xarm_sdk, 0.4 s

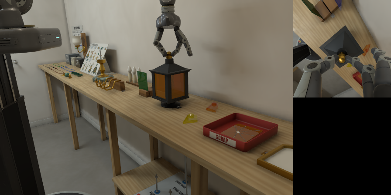R 627 238 263, 0 0 -100, 100 -9 0, 16, tips 0 -22 175, 30 95 176, 0 17 177, -30 96 176. Base. Camera 565 -871 382, -5 96 -29, 100 3 -6
arm.set_servo_cartesian([627.4, 237.9, 262.9, -180.0, -0.1, 84.9])
arm.set_gripper_position(88)
arm.move_thumb(0.0, -21.7, 174.7)
arm.move_index(30.3, 95.1, 176.2)
arm.move_middle(0.0, 17.5, 176.5)
arm.move_ring(-30.3, 95.6, 176.3)
base.move(0.0, 0.0, 0.0)

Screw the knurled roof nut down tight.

arm.set_servo_cartesian([627.0, 236.7, 263.6, -180.1, 0.3, 30.5])
arm.set_gripper_position(6)
arm.move_thumb(0.0, 2.8, 163.4)
arm.move_index(30.3, 94.4, 176.6)
arm.move_middle(0.0, -18.1, 157.4)
arm.move_ring(-30.3, 95.6, 175.9)
